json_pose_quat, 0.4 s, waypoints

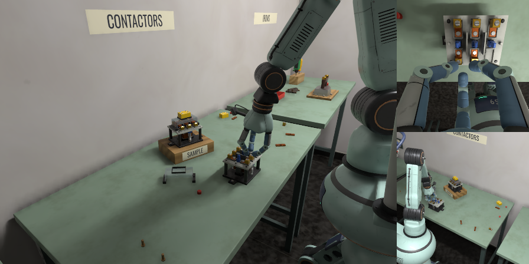R 292 119 115, 16 0 -99, -52 -85 -9, 16, tips 0 -17 146, 16 10 146, -10 6 146. Base. Camera 3 807 512, 54 -74 -41, -81 -58 -3
{"arm": {"position": [0.292, 0.119, 0.115], "rotation": [0.023, -0.959, 0.271, -0.076], "gripper": 0.016, "thumb": [0.000, -0.017, 0.146], "index": [0.016, 0.010, 0.146], "middle": [-0.010, 0.006, 0.146]}, "base": [0.000, 0.000, 0.000]}

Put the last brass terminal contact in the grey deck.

{"arm": {"position": [0.317, -0.016, 0.121], "rotation": [0.008, -0.907, 0.414, -0.076], "gripper": 0.021, "thumb": [0.000, -0.018, 0.146], "index": [0.015, 0.009, 0.146], "middle": [-0.016, 0.009, 0.147]}}
